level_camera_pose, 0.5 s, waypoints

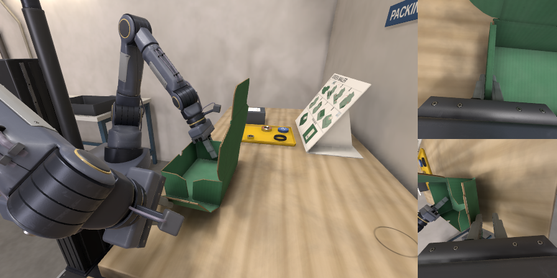R -96 286 312, 23 73 65, -24 69 -69, 20. L 12 328 648, 44 89 -15, -32 -1 -95, 9. Base. Camera 359, -1 38 92, 100 2 0
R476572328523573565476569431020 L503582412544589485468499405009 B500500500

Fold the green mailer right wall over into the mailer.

R480565338515589543471545416069 L503584412542589485468500405005
